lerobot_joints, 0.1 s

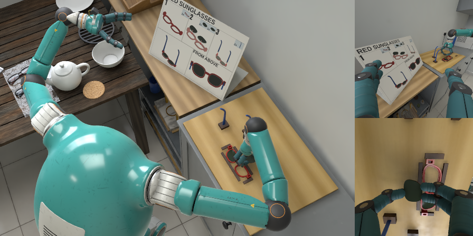R joints 43 91 -15 121 90 -91 -110, 406 -370 847, 1 -1 -100, -89 45 -1, 28, tips 0 -25 130, 12 20 130, -12 21 130. L joints 46 62 18 97 -60 73 -137, 541 274 1068, 37 -90 -20, -93 -37 -5, 126, tips 0 75 145, 12 -74 147, -12 -74 147. Torso joints 391. Base. Camera -317 -563 2322, 43 30 -85, 53 -85 -3
{"right_j1.pos": 43.0, "right_j2.pos": 91.0, "right_j3.pos": -14.7, "right_j4.pos": 121.3, "right_j5.pos": 89.8, "right_j6.pos": -91.0, "right_j7.pos": -109.9, "right_grip.pos": 22, "right_thumb_x.pos": 0.0, "right_thumb_y.pos": -24.8, "right_thumb_z.pos": 129.9, "right_index_x.pos": 11.5, "right_index_y.pos": 19.9, "right_index_z.pos": 130.3, "right_middle_x.pos": -11.5, "right_middle_y.pos": 21.1, "right_middle_z.pos": 130.2, "left_j1.pos": 46.1, "left_j2.pos": 61.7, "left_j3.pos": 17.9, "left_j4.pos": 97.1, "left_j5.pos": -59.8, "left_j6.pos": 73.0, "left_j7.pos": -136.8, "left_grip.pos": 100, "left_thumb_x.pos": 0.0, "left_thumb_y.pos": 75.1, "left_thumb_z.pos": 145.4, "left_index_x.pos": 11.5, "left_index_y.pos": -74.1, "left_index_z.pos": 146.5, "left_middle_x.pos": -11.5, "left_middle_y.pos": -74.1, "left_middle_z.pos": 146.5, "t1.pos": 390.8, "forward.pos": 0.0, "left.pos": 0.0, "turn_left.pos": 0.0}

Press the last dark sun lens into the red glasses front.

{"right_j1.pos": 33.1, "right_j2.pos": 97.9, "right_j3.pos": -10.4, "right_j4.pos": 126.9, "right_j5.pos": 92.7, "right_j6.pos": -83.6, "right_j7.pos": -105.6, "right_grip.pos": 11, "right_thumb_x.pos": 0.0, "right_thumb_y.pos": -22.5, "right_thumb_z.pos": 128.9, "right_index_x.pos": 11.5, "right_index_y.pos": 17.5, "right_index_z.pos": 129.4, "right_middle_x.pos": -11.5, "right_middle_y.pos": 18.7, "right_middle_z.pos": 129.6, "left_j1.pos": 45.9, "left_j2.pos": 61.5, "left_j3.pos": 17.7, "left_j4.pos": 97.1, "left_j5.pos": -59.9, "left_j6.pos": 73.0, "left_j7.pos": -136.9, "left_grip.pos": 100, "left_thumb_x.pos": 0.0, "left_thumb_y.pos": 75.2, "left_thumb_z.pos": 145.4, "left_index_x.pos": 11.5, "left_index_y.pos": -74.1, "left_index_z.pos": 146.5, "left_middle_x.pos": -11.5, "left_middle_y.pos": -74.1, "left_middle_z.pos": 146.5, "t1.pos": 392.5, "forward.pos": -0.1, "left.pos": 0.2, "turn_left.pos": 0.0}
